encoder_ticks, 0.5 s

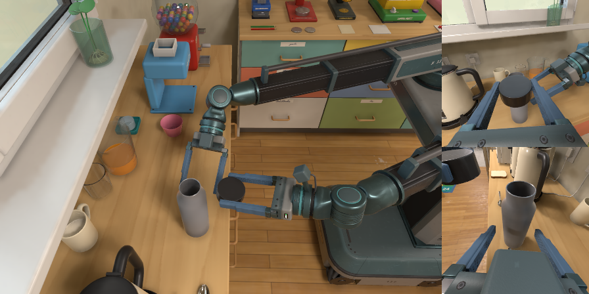R joints -19 174 198 52 -64 -71, 829 272 928, 19 81 -55, 97 -23 0, 80. L joints 26 43 81 77 -41 100, 749 345 1023, 96 -25 -15, -25 -97 1, 61. Torso joints 571. Camera 745 703 1573, 4 -66 -75, -100 -3 -2
1835,174,198,2641,1324,1240,80,2348,43,81,2921,1576,3190,61,571

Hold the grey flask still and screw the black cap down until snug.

1812,184,207,2633,1343,1256,80,2302,68,106,2905,1620,3209,51,571
